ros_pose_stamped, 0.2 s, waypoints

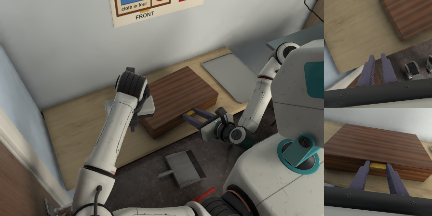R 443 47 885, 88 10 -46, 11 -99 0, 44. L 425 318 993, 25 2 -97, -25 -96 -8, 19. Base. Camera -22 452 1652, 55 -32 -77, -48 -88 2
right_pose: {position: {x: 0.4427, y: 0.0474, z: 0.8851}, orientation: {x: -0.853, y: -0.046, z: -0.519, w: 0.029}}
right_gripper: {position: 0.0438}
left_pose: {position: {x: 0.4253, y: 0.3177, z: 0.9930}, orientation: {x: -0.983, y: 0.130, z: -0.126, w: 0.027}}
left_gripper: {position: 0.0187}
base: {forward: 0.0000, left: 0.0000, turn_left: 0.000}

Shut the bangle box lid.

right_pose: {position: {x: 0.4401, y: 0.0463, z: 0.8827}, orientation: {x: -0.856, y: -0.046, z: -0.514, w: 0.028}}
right_gripper: {position: 0.0538}
left_pose: {position: {x: 0.4254, y: 0.3172, z: 0.9932}, orientation: {x: -0.983, y: 0.129, z: -0.130, w: 0.026}}
base: {forward: -0.0001, left: 0.0001, turn_left: 0.000}
